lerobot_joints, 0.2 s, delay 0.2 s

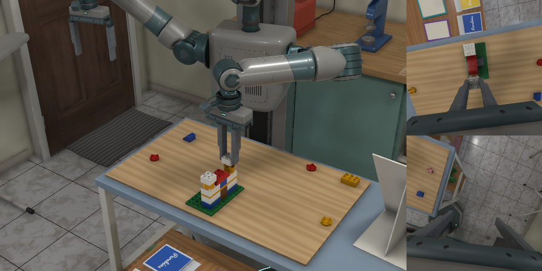R joints -5 126 31 105 -48 100 -150, 421 -432 270, 0 0 -100, 0 -100 0, 128. L joints 119 27 -106 83 -65 91 39, 651 151 128, 0 0 -100, -25 -97 0, 30. Torso joints 531. Base. Camera 1887 648 1009, -78 -36 -52, -41 91 -3
{"right_j1.pos": -5.2, "right_j2.pos": 125.9, "right_j3.pos": 31.3, "right_j4.pos": 104.6, "right_j5.pos": -48.5, "right_j6.pos": 100.4, "right_j7.pos": -149.5, "right_grip.pos": 100, "left_j1.pos": 118.7, "left_j2.pos": 26.7, "left_j3.pos": -106.0, "left_j4.pos": 83.3, "left_j5.pos": -64.6, "left_j6.pos": 90.9, "left_j7.pos": 38.5, "left_grip.pos": 24, "t1.pos": 531.2, "forward.pos": 0.0, "left.pos": 0.0, "turn_left.pos": 0.0}

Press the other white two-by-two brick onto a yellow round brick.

{"right_j1.pos": -5.3, "right_j2.pos": 126.0, "right_j3.pos": 31.3, "right_j4.pos": 104.6, "right_j5.pos": -48.5, "right_j6.pos": 100.4, "right_j7.pos": -149.5, "right_grip.pos": 100, "left_j1.pos": 118.6, "left_j2.pos": 26.6, "left_j3.pos": -106.1, "left_j4.pos": 83.5, "left_j5.pos": -64.8, "left_j6.pos": 90.6, "left_j7.pos": 38.7, "left_grip.pos": 14, "t1.pos": 531.2, "forward.pos": 0.0, "left.pos": 0.0, "turn_left.pos": 0.0}
